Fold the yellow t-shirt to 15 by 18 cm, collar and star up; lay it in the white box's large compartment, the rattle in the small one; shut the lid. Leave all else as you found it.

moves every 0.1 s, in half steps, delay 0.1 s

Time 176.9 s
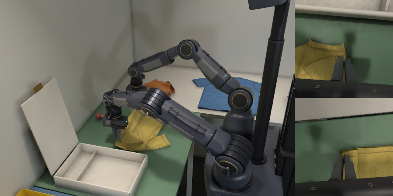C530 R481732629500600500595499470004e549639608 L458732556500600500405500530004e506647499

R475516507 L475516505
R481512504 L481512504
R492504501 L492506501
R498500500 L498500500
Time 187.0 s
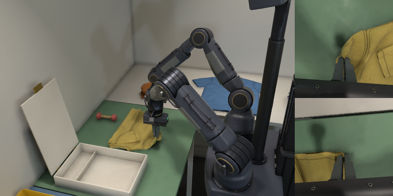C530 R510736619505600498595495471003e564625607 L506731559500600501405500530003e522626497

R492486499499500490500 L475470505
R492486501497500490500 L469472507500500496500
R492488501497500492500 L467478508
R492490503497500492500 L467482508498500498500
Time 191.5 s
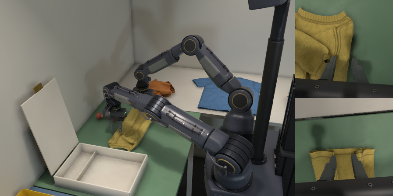C530 R490734625500600500596500471032e554633607 L456732575501600500405500530033e509665517

R504446496 L511450495
R511444493 L517446492
R511464493 L515462494
hold
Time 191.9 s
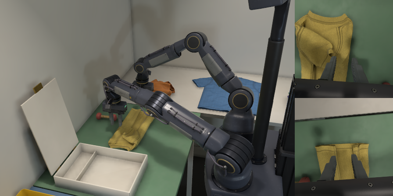C530 R490723625500600500596500471032e557629605 L458722575500600500405500530033e510660517

hold
R500498500 L500500496
hold
R502488498e496494500 L502488496e498492498
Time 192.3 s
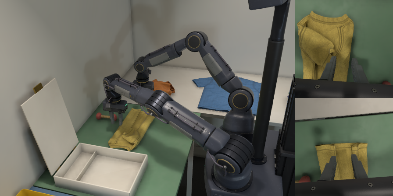C530 R491723625500600500596500471032e558628605 L458722575500600500405500530033e511659516

R502474498e496478500 L502474496e498478498
R502458498e498464500 L502458496e500464500
R502448498e498458500 L502450498e502462504
R502442498e500456500 L502444498e502458504
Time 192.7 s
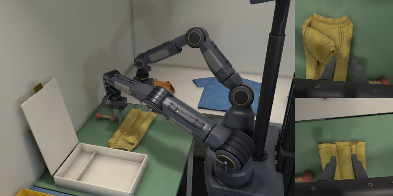C530 R491717625500600500596500471032e558623605 L458715574500600500405500530033e511654516

R500448496e498458500 L502450498e500460502
R500456496e496460500 L502454496e500460502
R500456498e496460500 L502456496e500462502
R502458498e496462502 L502458496e498460500
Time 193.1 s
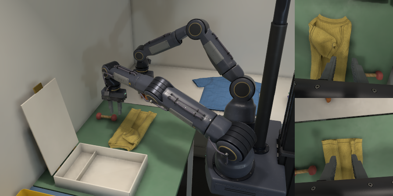C530 R491706625500600500596500471032e558613605 L458705575500600500405500530033e511644516

R502472498e494470501 L502472496e498468500
hold
hold
hold
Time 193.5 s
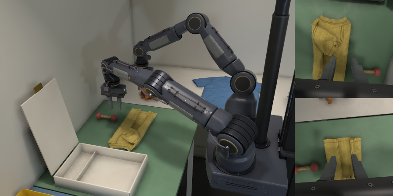C530 R491702625500600500596500471032e558606605 L458701574500600500405500530033e511637516

hold
hold
hold
R504496496 L504498496 B501500500
R506496497 L506498497 B502500500
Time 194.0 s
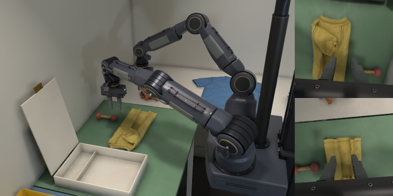C530 R491702625500600500596500471032e558607605 L458700574500600500405500530033e511637516

R509498495 L509498495 B504500500
R511498495 L511498493 B505500500
R513498493 L515498492 B507500500
R517498494 L517498492 B508500500
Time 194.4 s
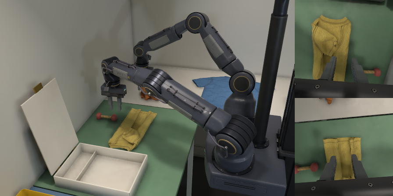C530 R491702625500600500596500471032e558606605 L458700574500600500405500530033e509635515

R519498492 L519498492 B509500500
R521498492 L521498492 B510500500
R523498490 L523498490 B511500500
R525498491 L525498491 B512500500
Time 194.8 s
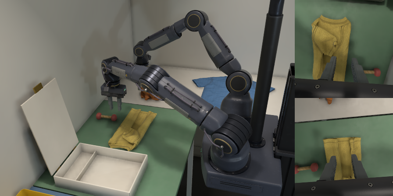C530 R491702625500600500596500471032e557603606 L458700574500600500405500530033e506630513

R527496489 L527498489 B513500500
R527498489 L527498489 B514500500
R529498489 L531498489 B515500500
R531498489 L531498489 B516500500
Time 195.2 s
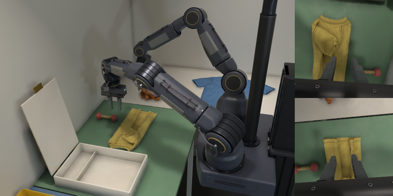C530 R491702625500600500596500471032e555601607 L458700574500600500405500530033e502624511

R531498489 L531498489 B516500500
R532498487 L532498487 B516500500
R534496488 L536498488 B517500500
R534498488 L534498488 B517500500
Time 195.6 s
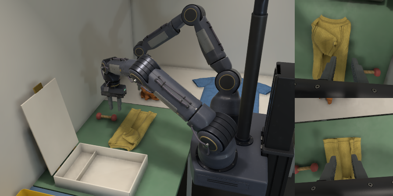C530 R491702625500600500596500470032e553597609 L458701574500600500405500530033e497618510

R534498488 L534498488 B517500500
R536498488 L536498488 B517500500
R534496488 L536498488 B517500500
R532500487 L532500487 B517500500
